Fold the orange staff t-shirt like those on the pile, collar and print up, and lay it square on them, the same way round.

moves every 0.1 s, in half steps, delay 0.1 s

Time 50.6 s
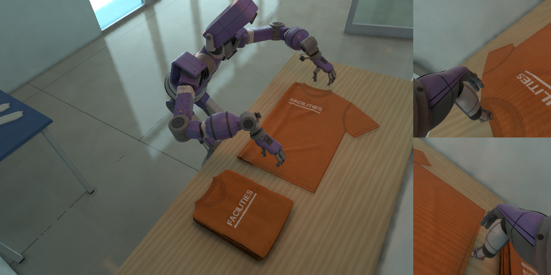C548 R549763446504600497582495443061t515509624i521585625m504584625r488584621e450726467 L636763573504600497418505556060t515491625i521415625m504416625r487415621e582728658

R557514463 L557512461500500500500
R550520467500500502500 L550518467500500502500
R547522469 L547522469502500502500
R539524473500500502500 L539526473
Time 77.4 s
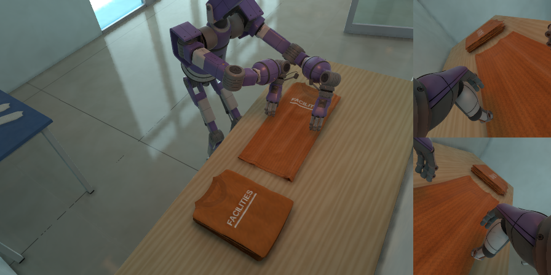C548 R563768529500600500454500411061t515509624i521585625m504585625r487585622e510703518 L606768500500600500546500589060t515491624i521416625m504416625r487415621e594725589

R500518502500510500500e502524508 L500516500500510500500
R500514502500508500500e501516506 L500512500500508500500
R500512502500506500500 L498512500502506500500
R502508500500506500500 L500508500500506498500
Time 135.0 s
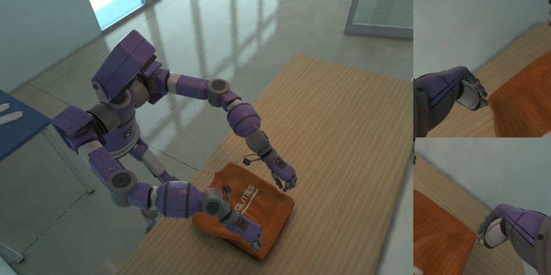C548 R514748350511599492586487451005t515537624i521557625m504557625r487557621e414695374 L549749402511599492424513563004t515463625i521444626m504443625r487443622e493698488

R454468496503494503500 L487466544503506503500
R450470495503494503500 L486470548503508503500
R445468493503492503500 L485470554503508503500
R441470494503492503500 L486470556503508503500
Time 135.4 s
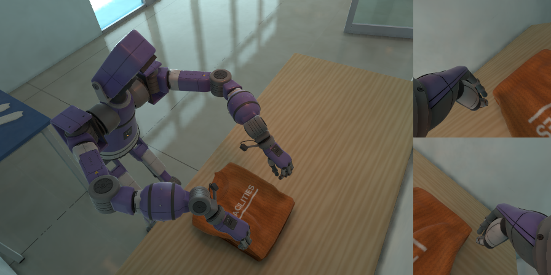C548 R503742349509599494589489455005t515537624i521557625m504557625r487557621e403690366 L546742412509599494427511567004t515463625i521444626m504443625r487443622e496694500

R439472493501494504500 L485472561503508503500e502480567
R435474492501492504500 L483474565503506503500
R433476492503492503500 L482474567503506503500
R429478493503494505500 L482476569503508503500
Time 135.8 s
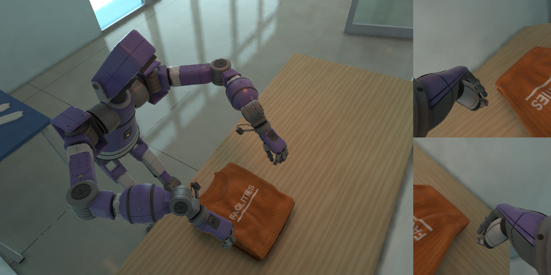C548 R490735347508600496591491460005t515537624i521557625m504557625r487557621e390686360 L543736425507600495430508571004t515463625i521444626m504443625r487443622e497691514

R426478491503494505500 L481476572503508503500
R425478492503492503500 L482480576503506503500
R420480491503492503500 L481482580503506503500
R418482489501492504500 L478482578503508503500
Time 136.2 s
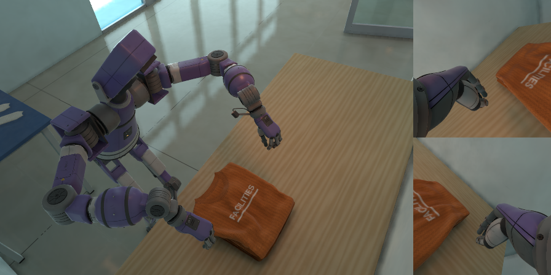C548 R473731346505600498593494465005t515537624i521557625m504557625r487557621e375685356 L539731441505600496434506575004t515463625i521444626m504443625r487443622e494689530

R418484489501494504500e423492496 L479482580503508505500
R414486490503494505500 L479484584503506505500
R416486492503492505500 L479486582503506503500
R423488492 L480490576503506503500
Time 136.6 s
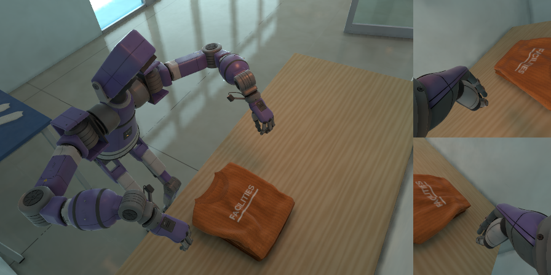C548 R453727344502600499596498471005t515537624i521557625m504557625r487557621e354684355 L534727461502600498438503578004t515463625i521444626m504443625r487443622e487689549

R429490493501494504500 L482492569503506503500
R441494492 L484492559502506502500
R452496494502496502500 L488494550502504502500
R462496496502496502500 L492498537
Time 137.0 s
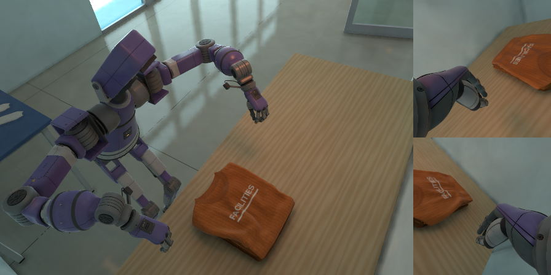C548 R441725343501600499596499473005t515537624i521557625m504557625r487557621e344685357 L530725473501600499441501581004t515463625i521444626m504443625r487443622e482689557

R473498498 L493498526500502502500
R487500499 L495498513
R496500499500500502500 L499500504
hold
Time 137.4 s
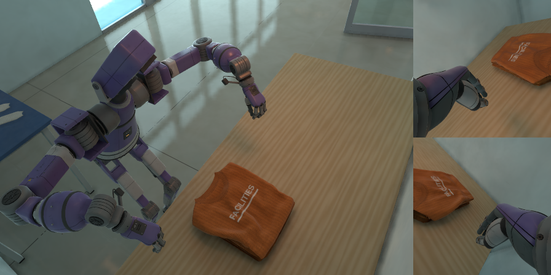C548 R436725342500600500597500475005t515537624i521557625m504557625r487557621e339686358 L529725478500600500442500581004t515463625i521444626m504443625r487443622e478690562

hold
R504506501t500497500i500503500m500503500r500503500 L501506496t500502500i500497500m500498500r500498500
R509514502502502500500t500491500i500508500m500508500r500508500 L500512490500498502500t500508500i500492500m500493500r500492500
R513522505504504499500t500486500i500513500m500513500r500510500 L499518486498496502500t500513500i500487500m500487500r500487500
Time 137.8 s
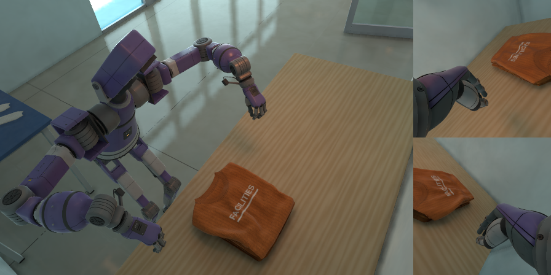C548 R436726342500600500597500475008t515536624i521558625m504558625r487559621e339686358 L529726478500600500442500581006t515464625i521443626m504442625r487442622e478690561

R518526506503504497500t500483500i500517500m500515500r500514500 L498524482497496503500t500517500i500484500m500485500r500484500
R521532510503504497500t500482500i500518500m500516500r500516500 L497530478497496503500t500518500i500482500m500484500r500483500
R523538511503506497500t500482500i500518500m500518500r500520500 L496534474497494503500t500518500i500482500m500482501r500484500e510498490
R527542512505508497500t500482500i500517500m500519500r500520500 L496538470495492503500t500518499i500482499m500481500r500484500
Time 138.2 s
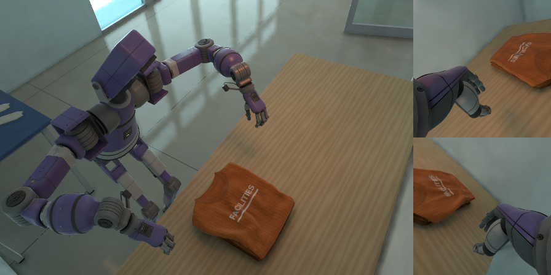C548 R440732344501600503596500472047t515516625i521578626m504577625r487576622e341687357 L529731473498600498439500579045t515483625i521423626m504424625r487423622e480691560

R530546514505508497500t500482500i500517500m500519500r500518500 L497540468495492505500t500518500i500483500m500481500r500482500
R530546514505508497500t500482499i500517499m500518500r500517500e525504494 L495544468495492505500t501518499i500484500m500482499r500484500
R528546514507508496500t500486499i500513499m500514500r500514500e521504495 L497542468495492503500t501515499i500489500m500485500r500487500
R526544515507508496500 L496540470495492503500i500492498r500491500
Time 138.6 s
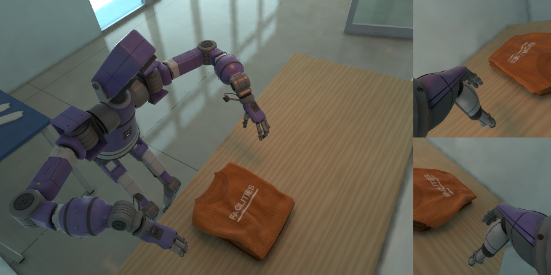C548 R446742347504600507594499466094t515493624i521601625m503601626r487601622e346689356 L528740466495600494434501576091t515506624i521400626m504400625r487401622e482691556

R525544513505508497500t500497499i500502499 L496540470495492505500t500504499r500494500
R525540513505508497500 L496536472493492506500
R523540513507508496500 L494538473493492506500
R521538514507508496500 L494536475495492505500
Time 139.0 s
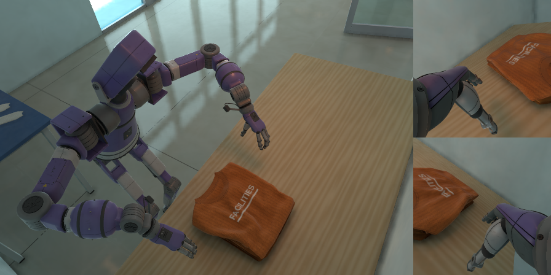C548 R452751350507599512592499460096t515488623i521602625m503606626r487606622e351691355 L526748460491599489430502571096t515512623i521398626m504394626r487394622e485694552

R521536514505508497500 L494534475495492503500
R521538514505508497500 L495534477495492503500
R519536512505508497500 L495532477495492505500
R517532513505508497500 L495530479495492505500
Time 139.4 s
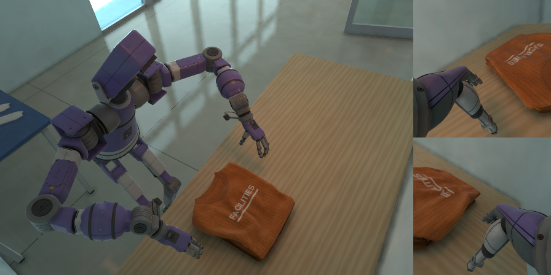C548 R457759353510598516589499455096t515488623i521601626m503606626r487606622e356695355 L525756454489598485426502567096t515512623i521399626m504394626r487393622e487697549

R517530513507508496500 L495528479495492505500
R517532513507508496500 L495528479495492505500
R515530511505508497500 L496528480495492503500
R513526514505508497500 L494526483495492503500
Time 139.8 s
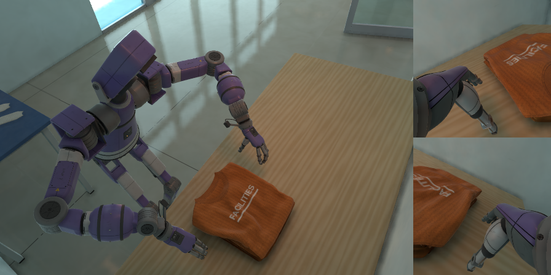C548 R461765356513597520586499450096t515488623i521601626m503606626r487606622e360698355 L524762450486597481422501563096t515512623i521399626m504394626r487393622e489700545

R513526514507510496500 L492526483495492505500
R513524512507508496500 L494524483495492505500
R511524512505508497500 L495522485495492505500
R508522510505508497500e511508502 L495520487495492503500e502506491
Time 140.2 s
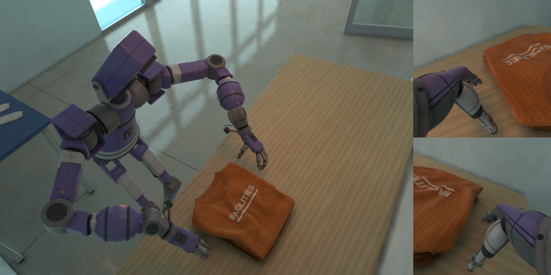C548 R463771359517596524583500444096t515488623i521601626m503606626r487606622e363702355 L523767446484596476418500558096t515512623i521399626m504394626r487393622e489703542

R506518511505506497500 L494516489495492503500
R506512507503506497500 L496514491497494503500
R503512505 L497512495497496503500
R503508505502504500500 L497508495
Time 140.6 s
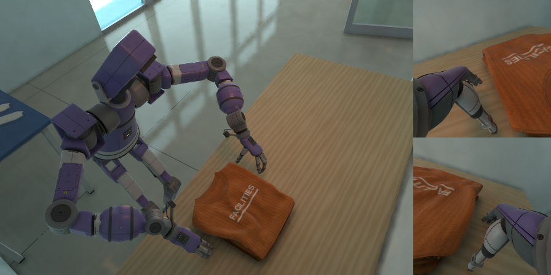C548 R465774361520594526580500440096t515488623i521601626m503606626r487606622e365704355 L521771443483595472416500554096t515512623i521399626m504394626r487393622e490704540

R503504503 L497504497498498502500
R500502502502502500500 L500502498
R500502500
hold
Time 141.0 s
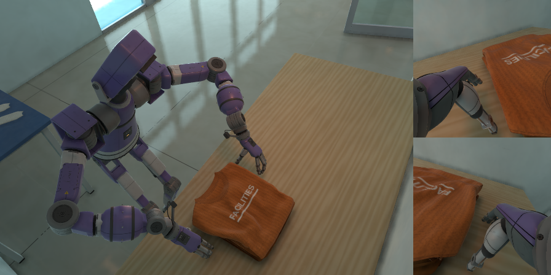C548 R465775362521594527579500439096t515488623i521601626m503606626r487606622e365705356 L521772443482594471415500552096t515512623i521399626m504394626r487393622e490705540

hold
hold
hold
hold
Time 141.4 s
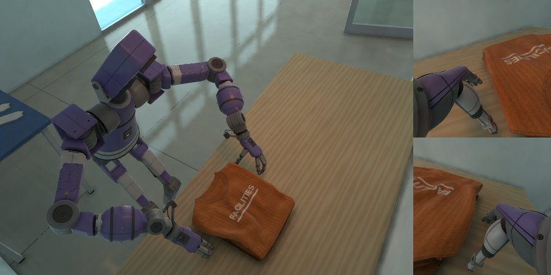C548 R465775362521594527579500439096t515488623i521601626m503606626r487606622e365705356 L521772443482594471415500553096t515512623i521399626m504394626r487393622e490705540

hold
hold
hold
hold
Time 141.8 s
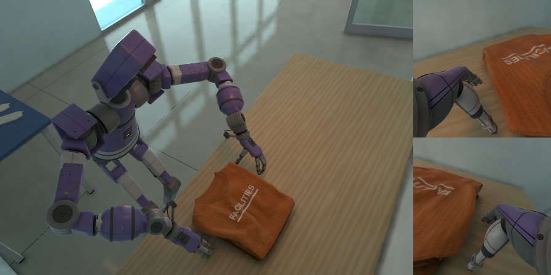C548 R465775362521594527579500439096t515488623i521601626m503606626r487606622e365705356 L521772443482594471415500553096t515512623i521399626m504394626r487393622e490705540

hold
hold
hold
hold
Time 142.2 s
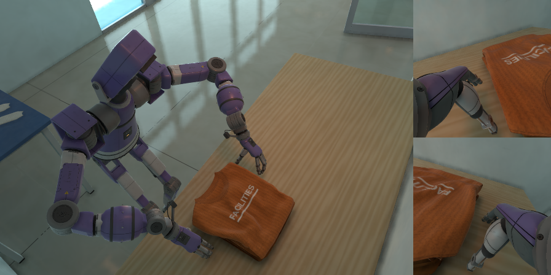C548 R465775362521594527579500439096t515488623i521601626m503606626r487606622e365705356 L521772443482594471415500553096t515512623i521399626m504394626r487393622e490705540

hold
hold
hold
hold
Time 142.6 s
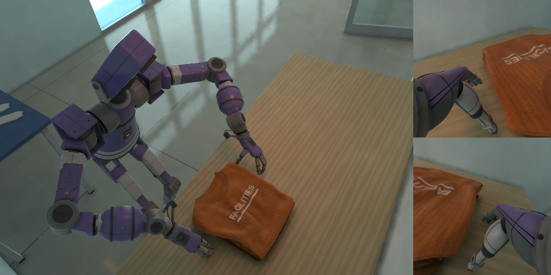C548 R465775362521594527579500439096t515488623i521601626m503606626r487606622e365705356 L521772443482594471415500553096t515512623i521399626m504394626r487393622e490705540

hold
hold
hold
hold
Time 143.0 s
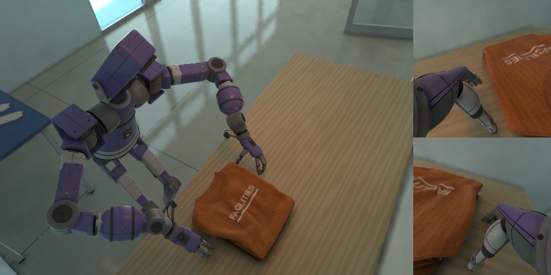C548 R465775362521594527579500439096t515488623i521602626m503606626r487606622e365705356 L521772443482594471415500553096t515512623i521399626m504394626r487393622e490705540

hold
hold
hold
hold
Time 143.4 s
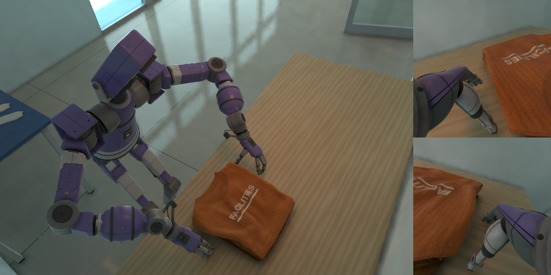C548 R465775362521594527579500439096t515488623i521602626m503606626r487606622e365705356 L521772443482594471415500553096t515512623i521399626m504394626r487393622e490705540

hold
R503500503 L499500496
R504500507 L497500495
R506500511 L494500493
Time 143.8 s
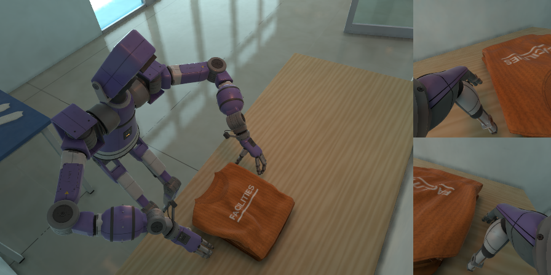C548 R466775362521594527579500439096t515488623i521602625m503606626r487606622e365705356 L521771442482594471415500553096t515512623i521399626m504394626r487393622e490705540

R509500512 L492500490
R511500514 L491498488
R512500516 L491498488
R510496516 L491496488
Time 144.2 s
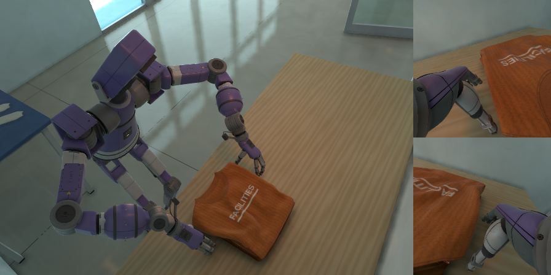C548 R468775365520594527579500439096t515488623i521602625m503606626r487606622e367706356 L519771440482594471415500553096t515512623i521399626m504394626r487393622e490706538

R509490514 L491496488
R509486514 L491494486
R509484512 L491492486
R508484510 L491492488
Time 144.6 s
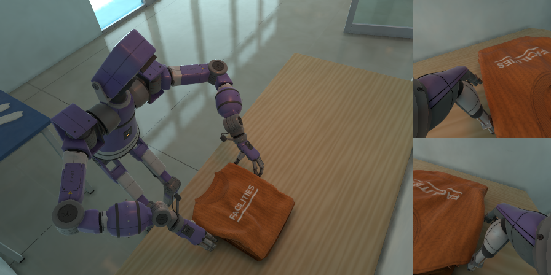C548 R470773368521594527579500439096t515488623i521602625m503606626r487606622e369706356 L517770437482594471415500553096t515512623i521399626m504394626r487393622e491706537

R506484511 L493492487
R507484513 L493492487
R508484510 L491492488
R508486510 L492494490
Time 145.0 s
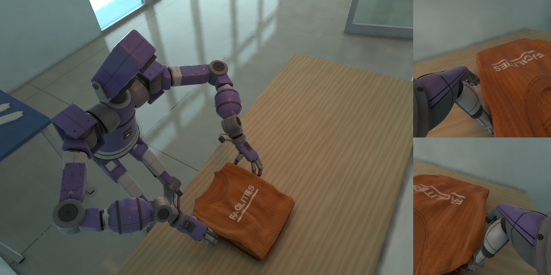C548 R471769371521594527579500439096t515488623i521602625m503606626r487606622e371705356 L515768434482594471415500553096t515512623i521399626m504394626r487393622e492707534

R506488511 L494496489
R506492509 L494496491
R506494507
L498498498
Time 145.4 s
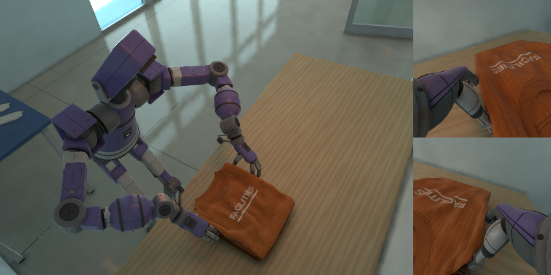C548 R473768372521594527579500439096t515488623i521602625m503606626r487606622e372704356 L514767432482594471415500553096t515512623i521399626m504394626r487393622e492707533

hold
hold
hold
hold
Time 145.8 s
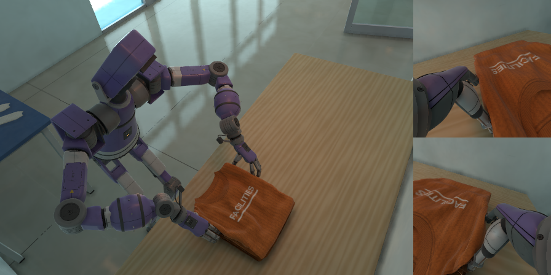C548 R473767373521594527579500439096t515488623i521602625m503606626r487606622e372704356 L514767432482594471415500553096t515512623i521399626m504394626r487393622e492707533

hold
hold
hold
hold
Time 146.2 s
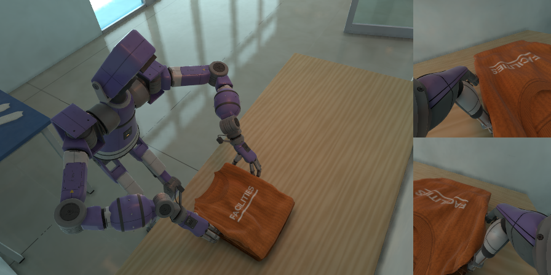C548 R473767373521594527579500439096t515488623i521602625m503606626r487606622e372704356 L514767432482594471415500553096t515512623i521399626m504394626r487393622e492707533

hold
hold
hold
hold
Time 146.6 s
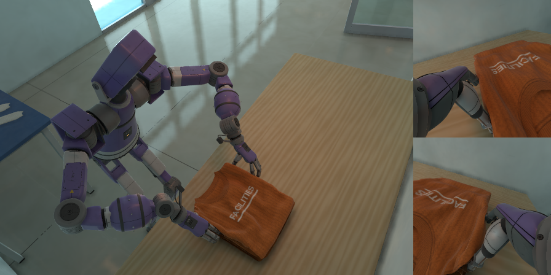C548 R473767373521594527579500439096t515488623i521602625m503606626r487606622e372704356 L514767432482594471415500553096t515512623i521399626m504394626r487393622e492707533

hold
hold
hold
hold
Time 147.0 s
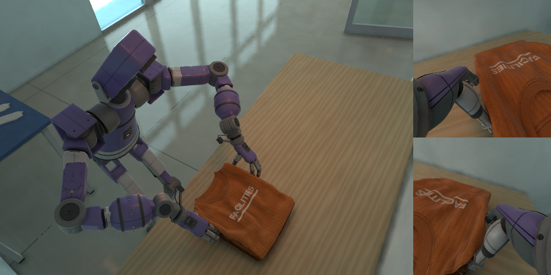C548 R473767373521594527579500439096t515488623i521602625m503606626r487606622e372704356 L514767432482594471415500553096t515512623i521399626m504394626r487393622e492707533

hold
hold
hold
hold
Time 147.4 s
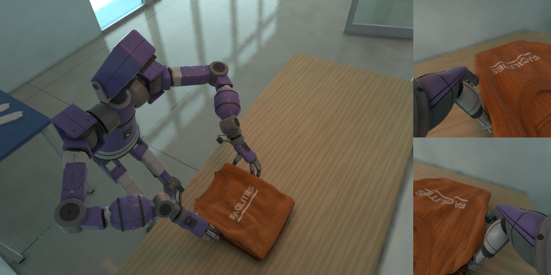C548 R473767373521594527579500439096t515488623i521602625m503606626r487606622e372704356 L514767432482594471415500553096t515512623i521399626m504394626r487393622e492707533

hold
hold
hold
hold
